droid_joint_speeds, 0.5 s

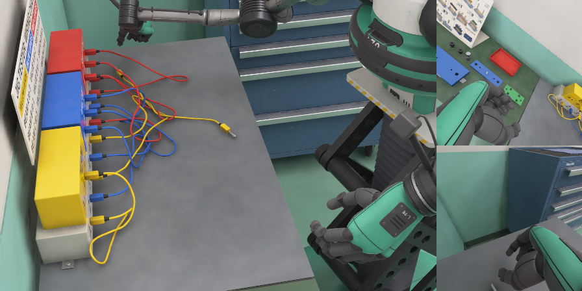R joints 26 41 13 61 -15 -89 132, 400 -740 95, 31 -47 -83, -86 -52 -2, 13, tips 15 27 125, 15 67 125, 6 43 74, -9 40 66, -21 39 60. L joints 53 112 -52 127 119 -35 63, 421 304 318, 14 -81 -57, -81 -42 40, 25, tips 15 -26 124, 21 -67 126, 4 -67 125, -12 -68 122, -27 -69 109. Torso joints 272. Base. Camera 805 795 939, -32 -71 -62, -90 43 -3

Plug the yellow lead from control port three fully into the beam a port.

[0.19, -0.15, -0.16, -0.31, -0.14, 0.14, 0.18, 0.86, 0.000, 0.000, 0.000, 0.000, 0.000, 0.000, 0.000, 0.000, 0.000, 0.000, 0.000, 0.000, 0.000, 0.000, 0.000, 0.00, 0.00, 0.00, 0.00, 0.00, 0.00, 0.00, 0.73, 0.000, 0.000, 0.000, 0.000, 0.000, 0.000, 0.000, 0.000, 0.000, 0.000, 0.000, 0.000, 0.000, 0.000, 0.000, 0.000, 0.000, 0.000, 0.000]
